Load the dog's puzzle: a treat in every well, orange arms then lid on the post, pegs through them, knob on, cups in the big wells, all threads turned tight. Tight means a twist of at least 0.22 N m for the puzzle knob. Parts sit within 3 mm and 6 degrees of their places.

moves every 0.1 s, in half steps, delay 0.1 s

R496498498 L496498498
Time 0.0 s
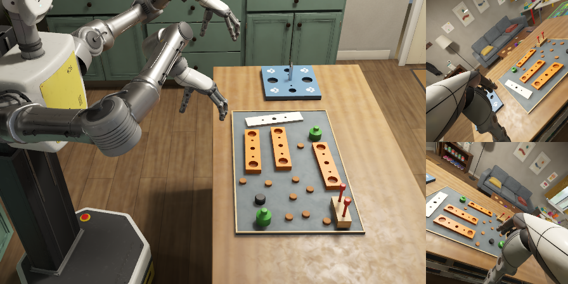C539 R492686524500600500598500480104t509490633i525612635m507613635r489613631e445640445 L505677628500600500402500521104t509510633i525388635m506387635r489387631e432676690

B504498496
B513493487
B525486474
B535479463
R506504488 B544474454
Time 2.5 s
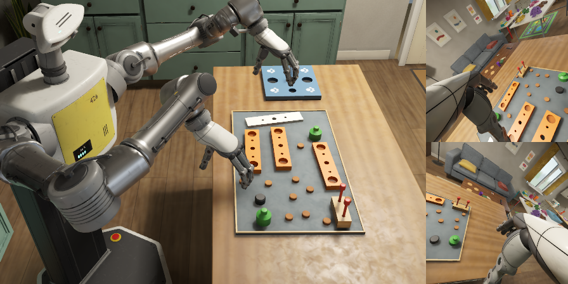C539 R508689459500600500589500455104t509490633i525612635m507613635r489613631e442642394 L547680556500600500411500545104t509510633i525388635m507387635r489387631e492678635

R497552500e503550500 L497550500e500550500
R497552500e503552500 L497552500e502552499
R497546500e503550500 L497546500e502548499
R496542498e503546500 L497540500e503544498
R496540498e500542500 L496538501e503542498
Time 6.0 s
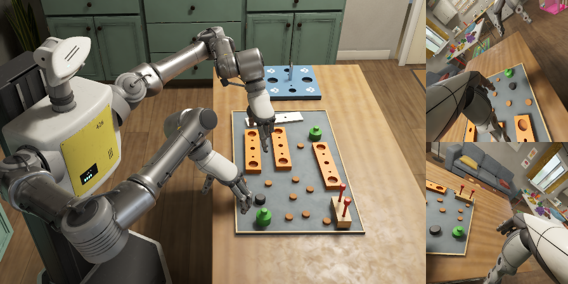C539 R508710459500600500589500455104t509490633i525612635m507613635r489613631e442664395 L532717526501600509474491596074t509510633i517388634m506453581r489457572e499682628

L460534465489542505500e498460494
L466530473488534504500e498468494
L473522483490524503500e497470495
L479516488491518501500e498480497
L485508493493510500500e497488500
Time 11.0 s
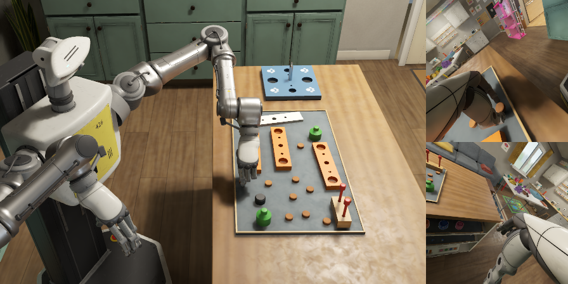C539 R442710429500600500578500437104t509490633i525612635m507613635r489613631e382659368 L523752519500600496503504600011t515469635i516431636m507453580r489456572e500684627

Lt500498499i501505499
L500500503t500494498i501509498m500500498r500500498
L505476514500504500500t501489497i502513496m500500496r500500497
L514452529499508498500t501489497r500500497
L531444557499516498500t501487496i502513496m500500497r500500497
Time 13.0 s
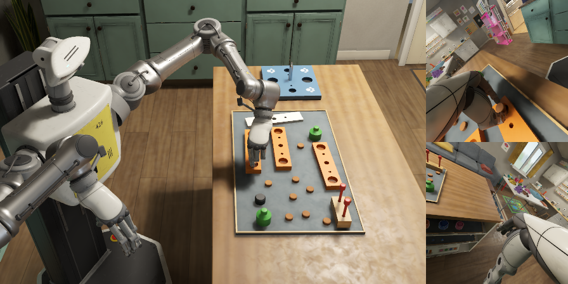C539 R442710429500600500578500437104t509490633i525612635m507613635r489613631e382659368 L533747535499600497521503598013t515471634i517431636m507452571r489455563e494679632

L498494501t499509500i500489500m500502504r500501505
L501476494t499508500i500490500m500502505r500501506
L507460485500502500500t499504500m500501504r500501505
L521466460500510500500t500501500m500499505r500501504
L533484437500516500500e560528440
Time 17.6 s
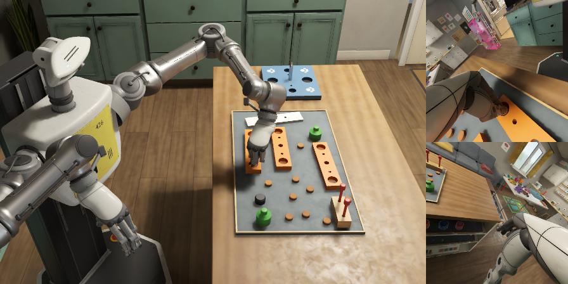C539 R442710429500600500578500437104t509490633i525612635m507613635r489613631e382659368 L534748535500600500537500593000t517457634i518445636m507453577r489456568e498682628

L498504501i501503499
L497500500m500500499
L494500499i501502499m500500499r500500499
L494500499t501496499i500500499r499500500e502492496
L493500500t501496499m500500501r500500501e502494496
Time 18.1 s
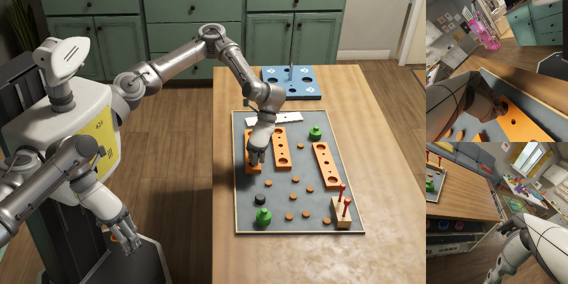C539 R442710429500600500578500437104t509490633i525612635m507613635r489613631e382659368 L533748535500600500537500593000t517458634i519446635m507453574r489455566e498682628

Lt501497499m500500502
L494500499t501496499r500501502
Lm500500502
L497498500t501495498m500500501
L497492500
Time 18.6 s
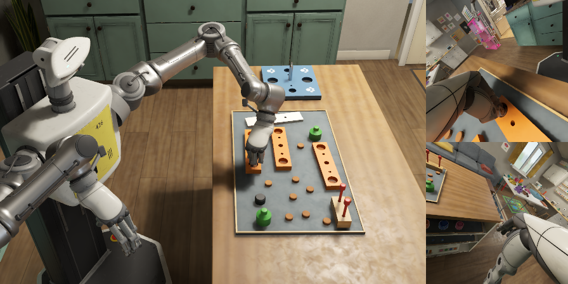C539 R442710429500600500578500437104t509490633i525612635m507613635r489613631e382660368 L533748535500600500537500593000t517459634i519446635m507453577r489456568e498681628

L497488500m500500499r500500499
hold
Lm500500498r500499499
Lr500499499
Lm500500498r500499499
L498486501t500498499i500497500m500500499
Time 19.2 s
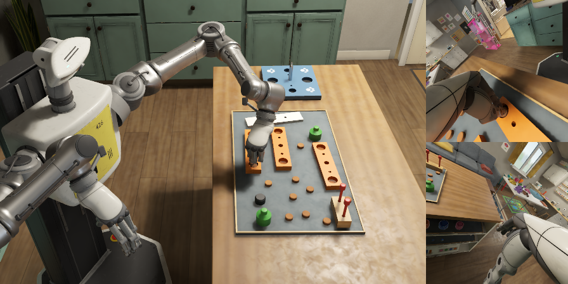C539 R442710429500600500578500437104t509490633i525612635m507613635r489613631e382660368 L533747535500600500537500593000t517459634i519446635m507453575r489455566e498681628

L502460503t499508500i499487502m500500502r500501502
L514436510t497520500i498475503m500500505r500501504
L528420519t496523500i498471502m500500506r500501505
L537428525t497517499i498477499
L534456523t499507499
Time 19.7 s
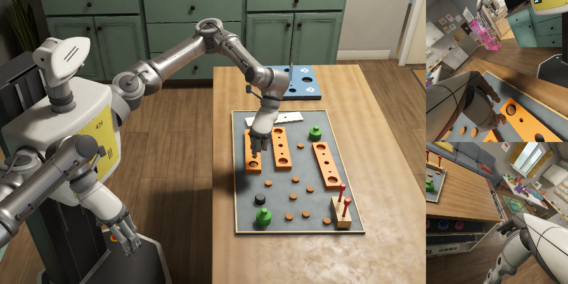C539 R442710429500600500578500437104t509490633i525612635m507613635r489613631e382660368 L539731539500600500537500593029t513481634i517419637m507453580r489457571e497677629

L523484515t500501500i500496498
L510496507i500500499
Lt500499501
hold
Lt500498500i500501500
hold
L499498498500502500500
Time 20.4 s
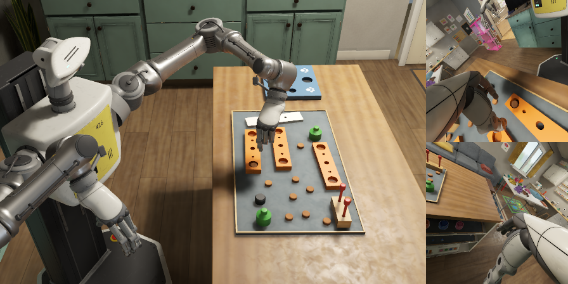C539 R442710429500600500578500437104t509490633i525612635m507613635r489613631e382660368 L541731540500600500537500593029t513481634i516418636m507453580r489456571e497677628

L501488484500504500500i500501500
L502482464500506500500t500499500
L506504439498510501500
L507538421498514501500e555534439
L507564417497516502500e555544433
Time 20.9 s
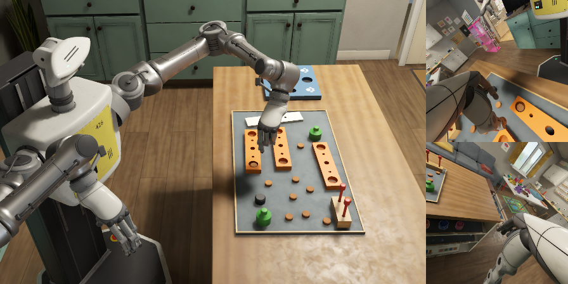C539 R442710429500600500578500437104t509490633i525612635m507613635r489613631e382659368 L542731531499600499542501591027t514479634i517419636m507453580r489457571e505681620

L507568421496518501500e551550431
L506566439497514500500e540546442
L502560459497510500500
L499538481
hold
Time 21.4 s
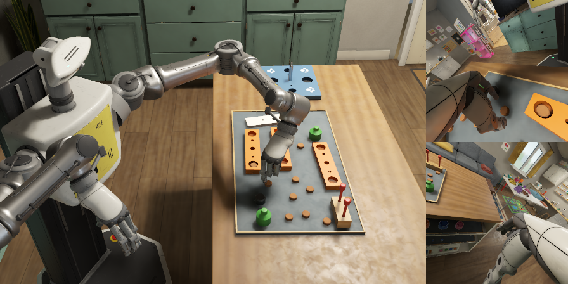C539 R442710429500600500578500437104t509490633i525612635m507613635r489613631e382659368 L544747516497600497553504585027t514479634i517419636m507453580r489456571e514691608

hold
hold
L498510501500500497500i500502500
L498522501t501496500i500506500
L498524501t501493500i499509500
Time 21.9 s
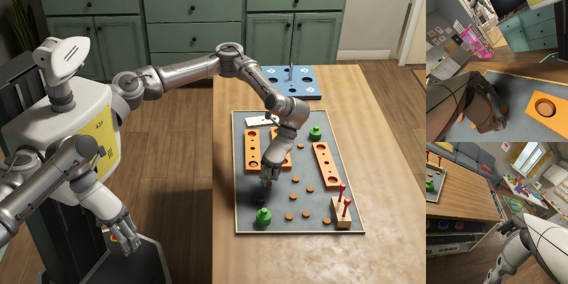C539 R442710429500600500578500437104t509490633i525612635m507613635r489613631e382659368 L544749516498600497553503585027t514479634i517420636m507453580r489456571e513692608

L498518501t502490500i500511499
Lt501490501i500511500
L497502500t501491500i500506500
Lt500496500i500504500
L497500500
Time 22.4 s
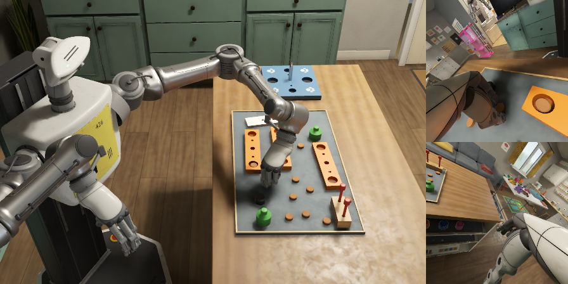C539 R442710429500600500578500437104t509490633i525612635m507613635r489613631e382659368 L544752516499600498553503585011t515470635i516432636m507453580r489456571e514693608

L495478511498504501500t501493498i501507498m500500499r500500499
L493454527498508501500t501488497i502511497m500500496r500500497
L489446560500516500500t501487496i502513496
L484456588500522500500t501488497m500500496r500500497
L481472604500524500500t501488497m500500497r500500497e468470548
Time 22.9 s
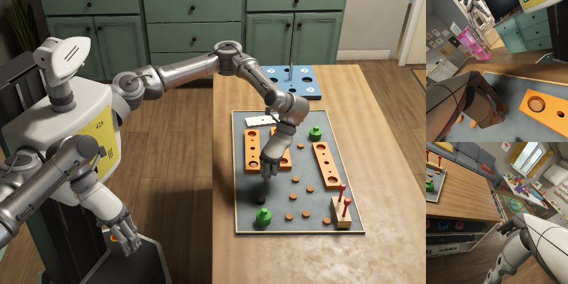C539 R442710429500600500578500437104t509490633i525612635m507613635r489613631e382659368 L543745524499600497560503580009t515468634i517434636m507453577r489456569e510688615

L482482609501526502500t501488497m500500497r500500497
L482488609501526502500t501488497m500500497r500500497
L483490610501526502500t501488497m500500497r500499497
L482494612501526502500t501488497m500500497r500499497
L482496612501528502500t501488497m500500497r500499497
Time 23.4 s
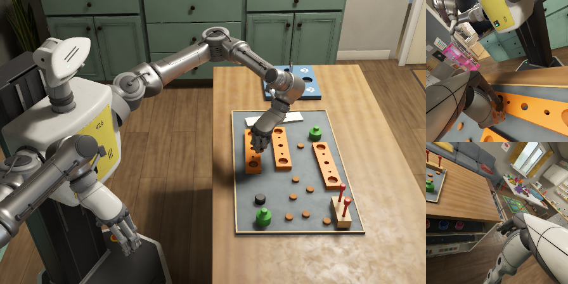C539 R442710429500600500578500437104t509490633i525612635m507613635r489613631e382660368 L539741551499600497576503565009t515468634i517434635m507453572r489456564e499682628

L480500610503528500500t501488497m500500497r500499497
L482506602503526500500t501488497m500499497
L486520579504518502500t501488497r500499499
L490530551504512502500t501488497r500499499
L495524523t501488497
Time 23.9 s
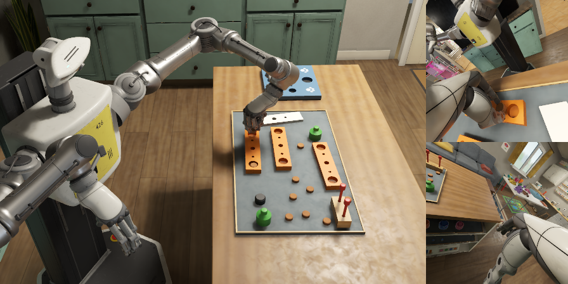C539 R442710430500600500578500437104t509490633i525612635m507613635r489613631e382660368 L535743575498600498587503549009t515468634i517434635m507452568r489454561e491679634

Lt500492498i501509497
L498498501500502500500t500495499i501506499m500500501r500500501
Lt500495499m500500502r500501502
Lt500494499m500501503r500501503
Lt500496499i501505498
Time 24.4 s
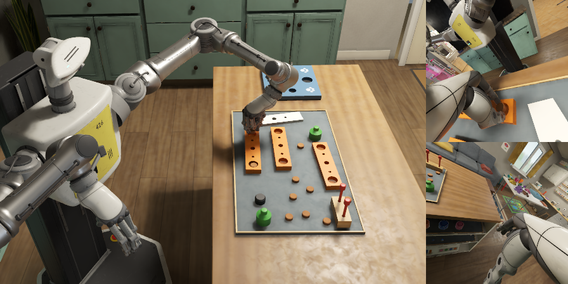C539 R442710430500600500578500437104t509490633i525612635m507613635r489613631e382660368 L535746577497600498588503547010t515469634i517433636m507452569r489454561e491680635

L496502498t500498499i500502499m500500499r500499499
L495506496503498500500t500500499i500499500r500499498
Lt500501500
L497500500i500499500
Li500499500
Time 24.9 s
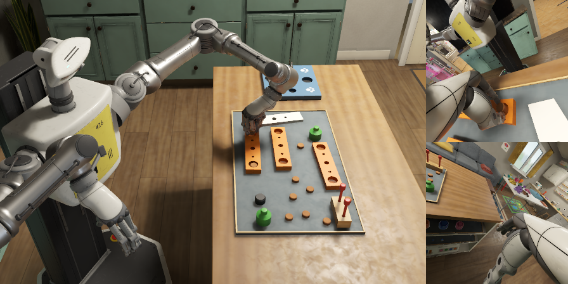C539 R442710430500600500578500437104t509490633i525612635m507613635r489613631e382660368 L534747577497600499588503547012t515471634i517432636m507452569r489454561e492680634

Lt499502500i499497500
Lt499505500i499492500m500500502r500501503
L497494500t499508500i500490500m500501505r500501506
L499468491500498500500t499508500i500490500e504488495
L502444479500496500500t499504500m499500507r500501506
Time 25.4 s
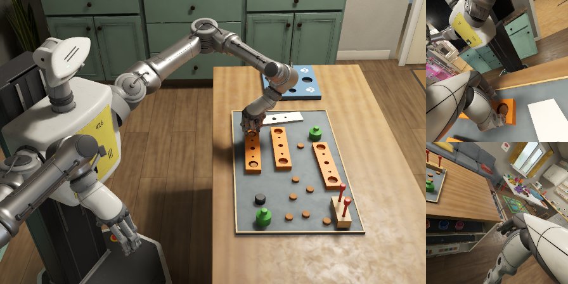C539 R442710430500600500578500437104t509490633i525612635m507613635r489613631e382660368 L534746577497600499588503548022t514477634i516423636m507453572r489455565e491679634

L510440446500490500500m499500506r500501505
L517454414500486500500m499500505r500501504
L523474392500484500500r500501502
L524492386499484498500m500500502
L522502386497484500500e552526443
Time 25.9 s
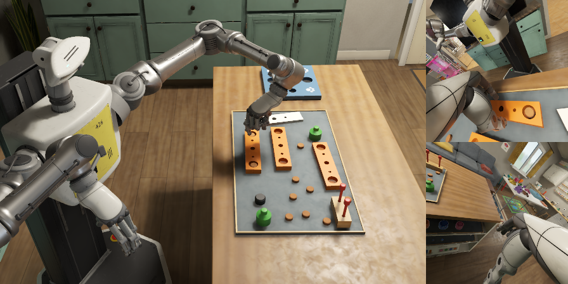C539 R442710429500600500578500437104t509490633i525612635m507613635r489613631e382659368 L539735556497600499582503557027t514479635i516419636m506453579r489456571e501682625

L522506386497482500500e552520435
L522506386499482498500e551520431
L523508385499482498500
L524506386499484498500
L522508386499484498500
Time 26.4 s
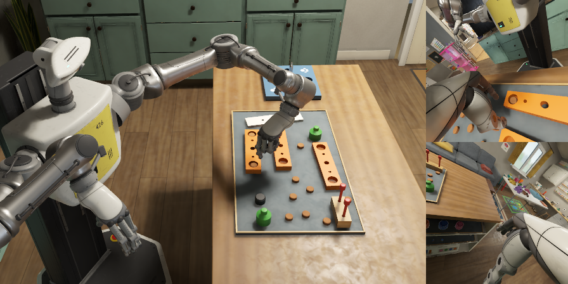C539 R442710429500600500578500437104t509490633i525612635m507613635r489613631e382659368 L545737530497600499573503568027t514479635i516419636m506453580r489457571e513687608

L522506386498482497500
L523508388498482497500
L523508388498482497500e531510413
L523510388499484498500
L524514389498484497500
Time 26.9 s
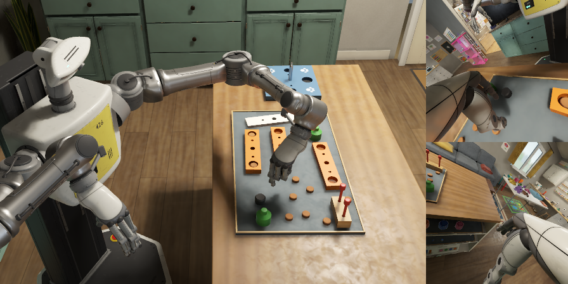C539 R442710429500600500578500437104t509490633i525612635m507613635r489613631e382659368 L552739501497600498562503578027t514479635i516419636m506453580r489457571e522691587

L522524393498484497500
L516538420498486497500
L510546449499490498500
L505534477499494498500
hold
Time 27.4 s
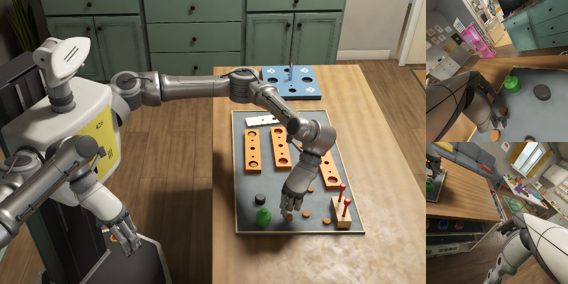C539 R442710429500600500578500437104t509490633i525612635m507613635r489613631e382659368 L556747480497600498553503584027t514479635i516419636m506453580r489457571e524697571

hold
hold
L500500503
L500502503t501497500i500504500
L498512501499500498500t501494500i500507500
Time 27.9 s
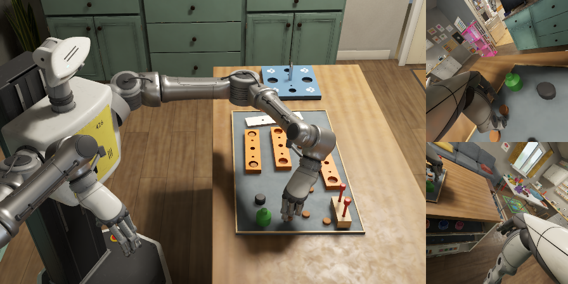C539 R442710429500600500578500437104t509490633i525612635m507613635r489613631e382659368 L557748479498600498553503585027t514479635i516419636m506453580r489457571e524697571

L498520501t502491500i500510500e499510498
L498522501t502489500i500511500e499510496
L498516501t502489500e499506496
L496510501t501496500i501507500
Lt500500499i500504499
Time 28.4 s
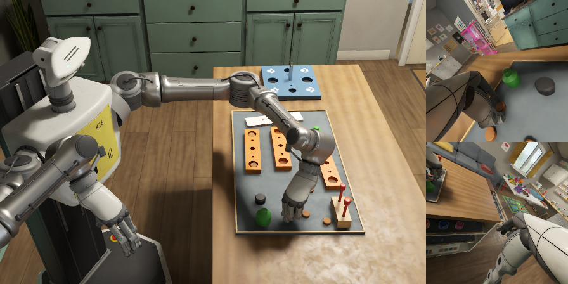C539 R442710429500600500578500437104t509490633i525612635m507613635r489613631e382659368 L557752479499600497553503585010t515468635i516430636m507453580r489457571e524698572

Lt500495498i501508498m500500499
L498500504t501490497i501511496m500500497r500500497
L499476513498498501500t501487497i502512496
L498448528498496501500t501487497m500500496r500500497
L500436562499492498500t501490498i501507498r500500497
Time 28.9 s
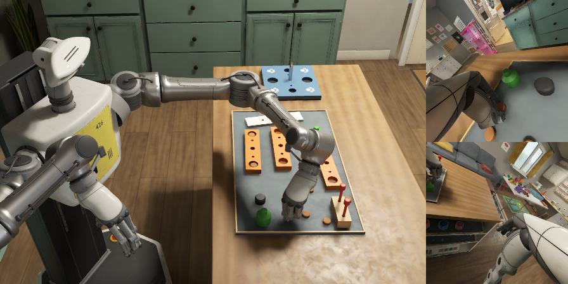C539 R442710429500600500578500437104t509490633i525612635m507613635r489613631e382659368 L557750480498600497552504585009t515468634i517434635m507453578r489457568e524696575

L499448592500490500500t501492498i501505498m500500497r500500497e487468581
L502468612500488500500t501491498i501507498m500500497r500500497e480476596
L502482616500490503500t501490498i501509498m500500497r500499497e472480594
L502492619500490503500t501489497i501511497m500500497r500499497
L502496619501488502500t501489497i501512497m500500497r500499497
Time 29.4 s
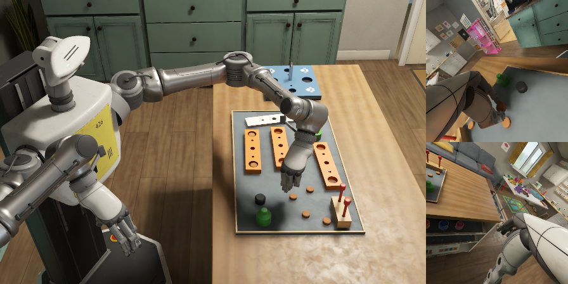C539 R442710429500600500578500437104t509490633i525612635m507613635r489613631e382660368 L557740505499600496545504589008t516467634i517433636m507453573r489456564e518690599

L502494619501488502500t501489497m500500497
L502496619501490502500t501489497m500500497r500499498
L502496619501490502500t501489497i502512496m500499497
L502496619500490500500e452474567
L501496618500488500500t501489497r500499499
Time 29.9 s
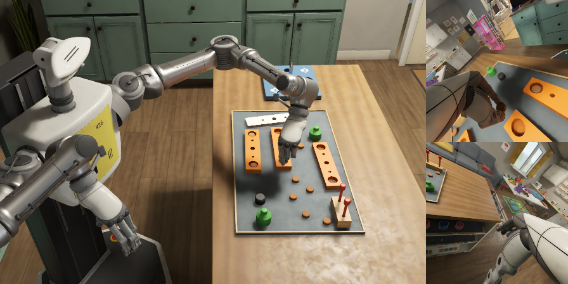C539 R442710429500600500578500437104t509490633i525612635m507613635r489613631e382660368 L558740535500600496535504594009t516467634i517433636m507452568r489455561e505685620

L501496618501488502500
L501496618501490502500
L502498616501490502500t501490497i502510497
L502504616501488502500t501489497i502511497
L502514609501490502500t501488497
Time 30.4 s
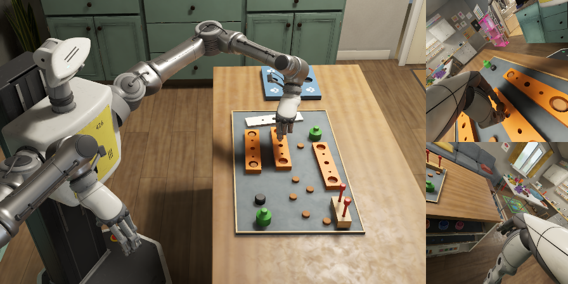C539 R442710430500600500578500437104t509490633i525612635m507613635r489613631e382660368 L559739566500600496526504597009t516468634i517434636m507452568r489454560e492679633

L499530582502492499500t501490497i501509497
L499538550502494499500t501491498i501508498
L498526521t501492498i501507498r500500501
L499508506t500495499i500505499m500500502r500500502
Lm500501503r500501503
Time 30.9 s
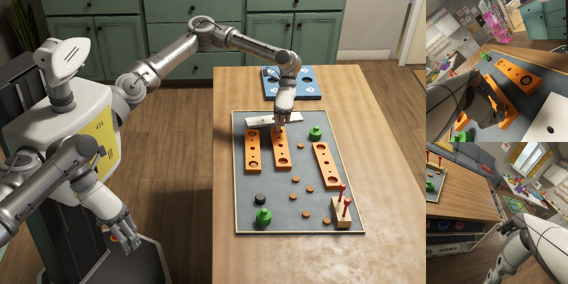C539 R442710430500600500578500437104t509490633i525612635m507613635r489613631e382660368 L559746581500600496520504598009t516468634i517433636m507452568r489454560e489679637

hold
Lm500500502r500501502
L497498500
L496498498
hold
hold
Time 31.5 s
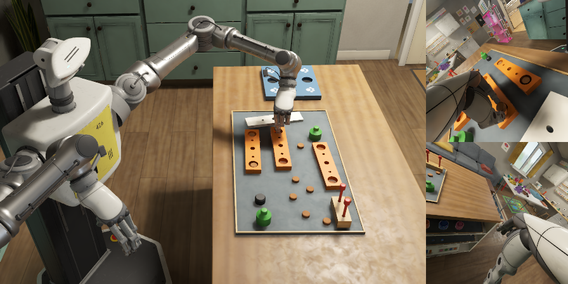C539 R442710430500600500578500437104t509490633i525612635m507613635r489613631e382660368 L559746581500600496520504598010t516468634i516433636m507452571r489455564e489679637

hold
L496500498501500502500t500497499i500503499
Lt500499500i500501500
L498500497t500501500i500499500
Lt500501500
Lt500501500i500499500
Lt500501500i500499500
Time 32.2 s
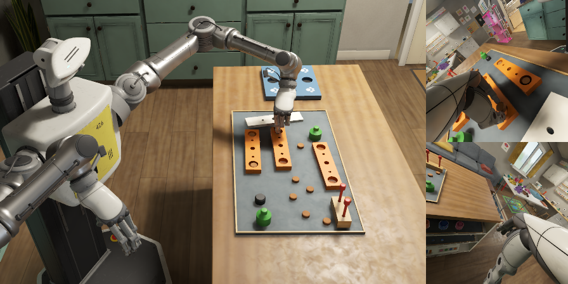C539 R442710430500600500578500437104t509490633i525612635m507613635r489613631e382660368 L559747580499600497520503598012t515469634i516431636m507452571r489455564e489679636

Lt499505500i499495500
L497494500t499508500i500491500m500501503r500501504
L499472491500498500500t499510500i500489500m500502504r500501505e502488496
L500450476500492500500i500492499m500500503r500501506
L504450443500482500500t500502500m500500502
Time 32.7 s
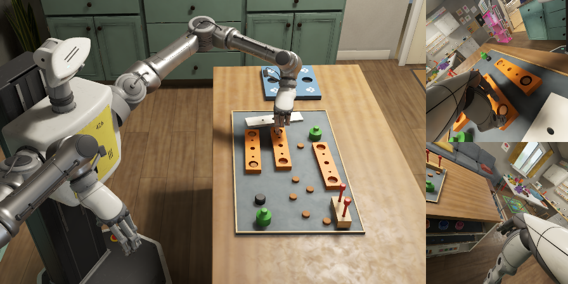C539 R442709430500600500578500437104t509490633i525612635m507613635r489613631e382659368 L559743579499600497519503598025t514478634i516421636m507454574r489456568e489677636

L507468414500472500500m500499505r500500503
L510484394500466500500m500500505
L511496391499466498500i500501500r500500501
L512504390499466498500
L511508391499464498500
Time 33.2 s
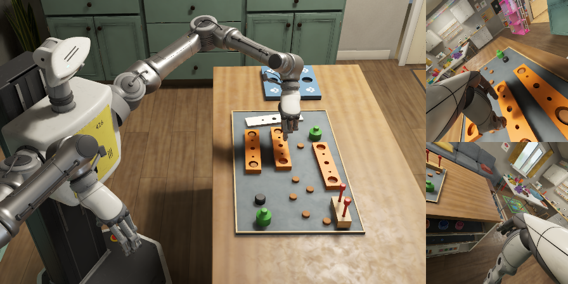C539 R442710429500600500578500437104t509490633i525612635m507613635r489613631e382660368 L562738557499600497494503600027t514479634i516419635m507453580r489456571e494678632

L510508390499464498500e537514466
L510510390498466497500e543514457
L511514391498466497500
L510522397498466497500
L507532421499472498500
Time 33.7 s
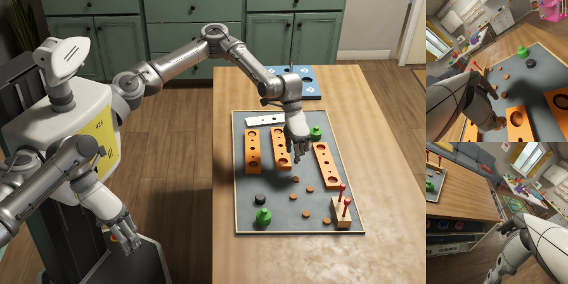C539 R442710429500600500578500437104t509490633i525612635m507613635r489613631e382659368 L566742529500600497464503593026t514479634i516420635m507453580r489456571e504683621

L503538446500482497500
L501528474500490497500
L499512491
hold
L498498501499500498500
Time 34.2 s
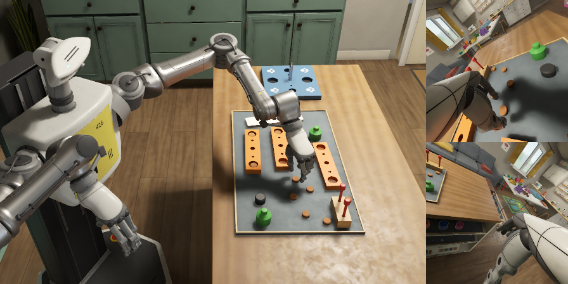C539 R442710429500600500578500437104t509490633i525612635m507613635r489613631e382659368 L567748520501600498453503588026t514479634i516420635m507453580r489456571e508687617

L498500501t500498500i500501500
L500512500499500498500t501495500i500505500
L501522502t501491500i500508500
L501524502499500498500t502489500i500510500
L498518501t502489500i501511500
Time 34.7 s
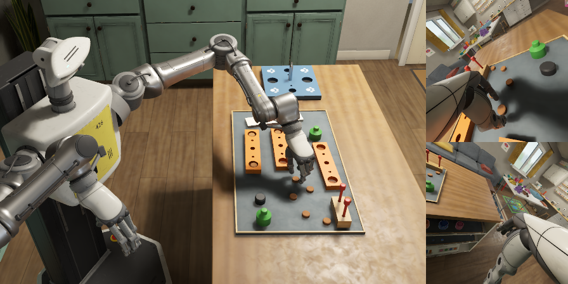C539 R442710429500600500578500437104t509490633i525612635m507613635r489613631e382659368 L567751520502600497453504588017t515473634i516425635m507453580r489456571e508689617

Lt500498499i500503499
Lt501494498i501506498m500500498r500500498
Lt500491497i501510497m500500496r500500497
L498498501t500490498r500500497
L499472506500494500500t501490497i501508498m500500497r500500497
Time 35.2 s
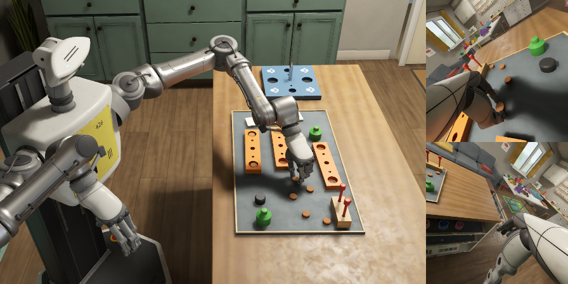C539 R442710429500600500578500437104t509490633i525612635m507613635r489613631e382659368 L567752520502600496453504588009t516467634i517432635m507453577r489456569e508689618

L503442515500488500500t501491498i501506498m500500497r500500497
L508422541500478500500t500493498m500500497r500500497
L512426568500470500500t500497500i500503500m500500497r500499497
L518446593500466500500t500497499m500500497r500499497
L523472607500464500500t500495499i500505499e454464545
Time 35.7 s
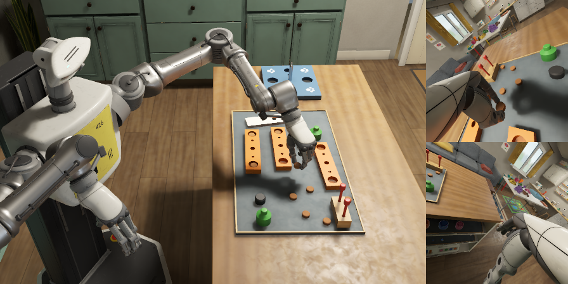C539 R442710429500600500578500437104t509490633i525612635m507613635r489613631e382659368 L569738530503600497438504579009t516467634i517431635m507453573r489456565e501681625

L523490611500464500500t500494498i501507498m500499497r500499498
L523496611500464500500t500497500i501504499m500499499
L523502614500464500500t500497499r500499500
L523502614500464500500t500496499i500503499m500501502r500500501
L522500612500466500500t500494499i500504499
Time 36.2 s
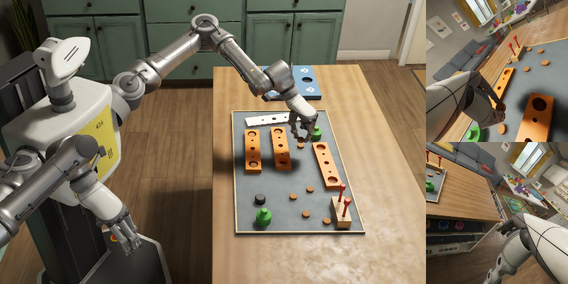C539 R442710429500600500578500437104t509490633i525612635m507613635r489613631e382659368 L576737559503600497417504555010t516467634i517431635m507452570r489454563e488674636

L523500611502464499500
L524502613503464500500
L523502611503464500500t500495499i501506499
L523500614500464500500t500496499i501505499
L522500612500464500500t500495498i501506498
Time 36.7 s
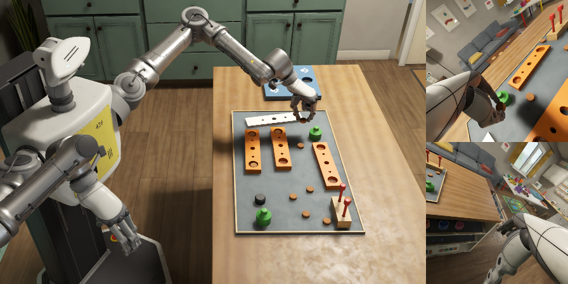C539 R442710430500600500578500437104t509490633i525612635m507613635r489613631e382659368 L583738591503600498403504523009t516467634i517431635m507453572r489454563e480671641

L523500611502466499500t500493498i501507498m500499499
L523500611502464499500t500492498i501508498m500499498r500500499
L523500611502464499500t500491498i501509498m500499497r500499498
L523500611502464499500t500490497i501510497
L523500611502464499500t501489497i502511497r500499498
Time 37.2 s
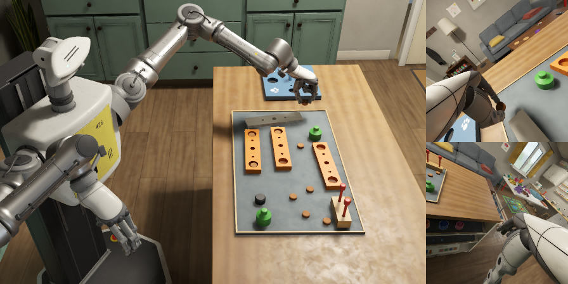C539 R442710430500600500578500437104t509490633i525612635m507613635r489613631e382659368 L588738617503600499400503495009t516466634i517432635m507452569r489454562e477670642

L522500610502464499500t501489497m500500499
L522500610502464499500t501489497
L525500610502464499500t500489497
L525500610503464500500t501489497e533522484
L525504610503464500500t501489497
